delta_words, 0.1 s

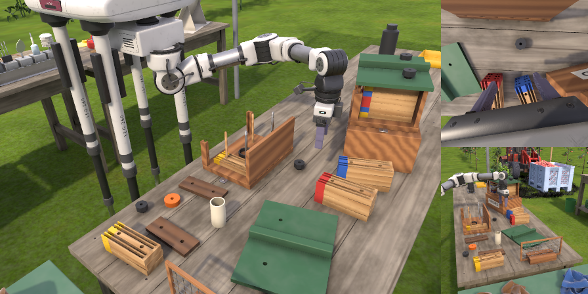R 272 523 863, -1 100 -1, 40 1 91, 76. Base. Camera 672, -3 53 85, 100 5 0

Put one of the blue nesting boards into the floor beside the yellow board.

R right 56 down 17 near 15 ccw 3 tipright 1 B500500500
